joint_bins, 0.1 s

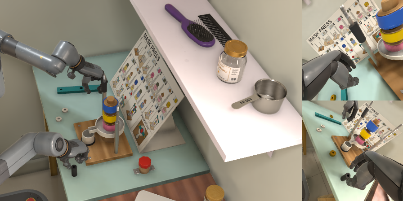R joints -27 51 -41 128 -2 -39 29, 311 -162 63, -1 0 -100, 87 50 0, 29, tips 16 24 123, 26 70 125, 6 70 124, -13 40 67. L joints -2 35 -43 117 -6 -67 55, 459 140 106, 0 0 -100, -100 0 0, 28, tips 16 -25 123, 26 -69 125, 6 -69 125, -13 -40 67. Torso joints 763. Base. Camera 139 -1202 1350, 29 67 -68, 94 -32 8

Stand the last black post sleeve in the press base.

128 128 128 129 128 128 128 77 128 128 128 128 128 128 128 128 128 128 128 128 129 130 126 124 127 132 132 75 128 128 128 128 128 128 128 128 128 128 128 128 127 128 128 128
